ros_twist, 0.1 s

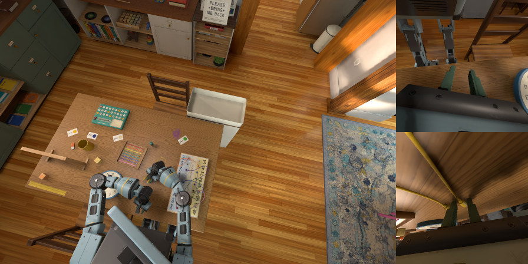R 465 142 16, -52 38 -77, -59 -81 0, 24. L 254 115 113, -60 22 -77, 33 94 1, 32. Base. Camera 446 -217 1417, 34 4 -94, 21 -98 4

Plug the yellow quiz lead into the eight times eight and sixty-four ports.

right_twist: {linear: {x: 0.000, y: 0.000, z: 0.000}, angular: {x: 0.00, y: 0.00, z: 0.00}}
right_gripper: {position: 0.000}
left_twist: {linear: {x: 0.000, y: 0.000, z: 0.000}, angular: {x: 0.00, y: 0.00, z: 0.00}}
left_gripper: {position: 0.032}
cmd_vel: {linear: {x: 0.000, y: 0.000}, angular: {z: 0.00}}
